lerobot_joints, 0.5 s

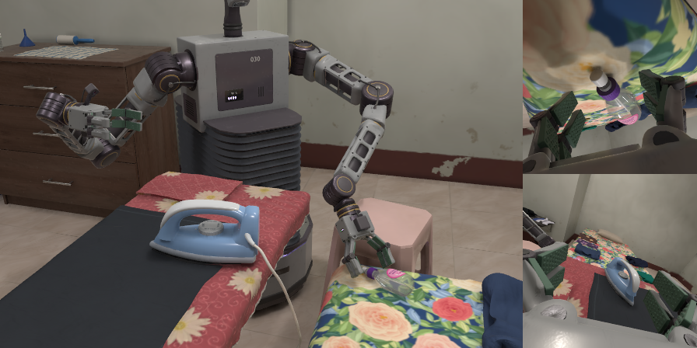R joints -26 33 62 125 -61 69 -54, 411 -475 418, 79 61 -7, 62 -78 12, 112. L joints 74 20 -106 75 -154 50 -93, 751 50 34, 73 -2 -68, 4 100 1, 88. Torso joints 9. Camera 1624 -718 781, -82 42 -39, 46 89 -2
{"right_j1.pos": -26.4, "right_j2.pos": 33.3, "right_j3.pos": 61.7, "right_j4.pos": 125.2, "right_j5.pos": -61.0, "right_j6.pos": 68.7, "right_j7.pos": -53.9, "right_grip.pos": 100, "left_j1.pos": 74.0, "left_j2.pos": 20.4, "left_j3.pos": -105.7, "left_j4.pos": 74.9, "left_j5.pos": -153.7, "left_j6.pos": 50.0, "left_j7.pos": -93.2, "left_grip.pos": 79, "t1.pos": 8.5}

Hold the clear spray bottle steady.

{"right_j1.pos": -26.4, "right_j2.pos": 33.3, "right_j3.pos": 61.7, "right_j4.pos": 125.2, "right_j5.pos": -61.0, "right_j6.pos": 68.7, "right_j7.pos": -53.9, "right_grip.pos": 100, "left_j1.pos": 74.6, "left_j2.pos": 15.7, "left_j3.pos": -103.5, "left_j4.pos": 66.1, "left_j5.pos": -143.7, "left_j6.pos": 52.5, "left_j7.pos": -97.7, "left_grip.pos": 79, "t1.pos": 8.6}
